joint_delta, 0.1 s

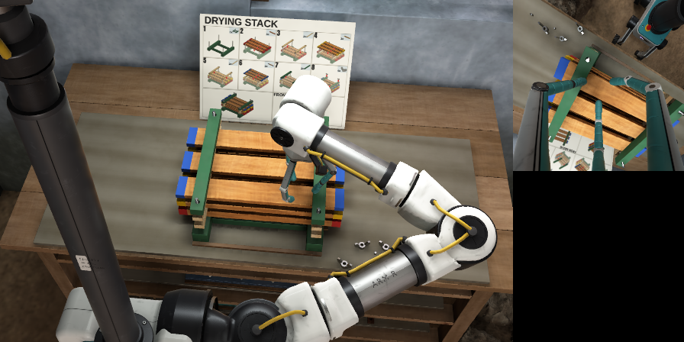R joints 106 64 -82 129 105 -101 -23, 474 -257 192, 1 0 -100, 1 100 0, 52, tips 0 -33 199, 28 16 199, -28 16 199. Torso joints 282. Base. Camera -296 -253 1302, 59 7 -81, 10 -99 -1

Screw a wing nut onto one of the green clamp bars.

R503504503501505496488499t500502500i499499500m501499500 B500500500
